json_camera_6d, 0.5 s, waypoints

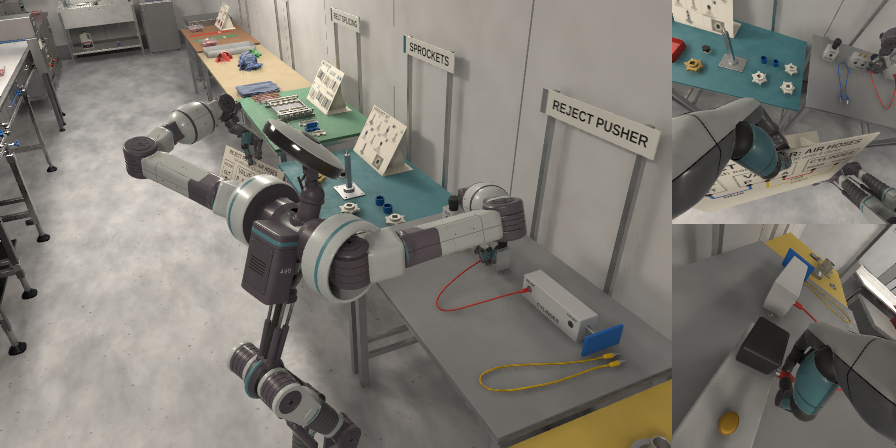R 557 142 2037, 1 82 57, 28 55 -79, 0, tips 24 43 132, 27 70 135, 9 56 78. L -336 -251 2171, 12 96 -24, -67 -10 -73, 0, tips 20 -48 152, 27 -65 154, 6 -66 154. Base. Camera 1240, -6 -86 -51
{"right": {"position": [0.557, 0.142, 2.037], "rotation": [0.959, -0.169, 0.228, 0.284, 0.548, -0.786], "gripper": 0.000, "thumb": [0.024, 0.043, 0.132], "index": [0.027, 0.070, 0.135], "middle": [0.009, 0.056, 0.078]}, "left": {"position": [-0.336, -0.251, 2.171], "rotation": [0.733, -0.245, -0.635, -0.671, -0.102, -0.735], "gripper": 0.000, "thumb": [0.020, -0.048, 0.152], "index": [0.027, -0.065, 0.154], "middle": [0.006, -0.066, 0.154]}, "base": [0.000, 0.000, 0.000]}

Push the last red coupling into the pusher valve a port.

{"right": {"position": [0.572, 0.138, 2.041], "rotation": [0.966, -0.151, 0.210, 0.258, 0.552, -0.793], "gripper": 0.000, "thumb": [0.028, 0.061, 0.124], "index": [0.031, 0.052, 0.124], "middle": [0.009, 0.056, 0.078]}, "left": {"position": [-0.335, -0.252, 2.171], "rotation": [0.734, -0.245, -0.633, -0.670, -0.105, -0.735], "gripper": 0.000, "thumb": [0.026, -0.081, 0.137], "index": [0.029, -0.044, 0.144], "middle": [0.007, -0.055, 0.149]}, "base": [0.000, 0.000, 0.000]}
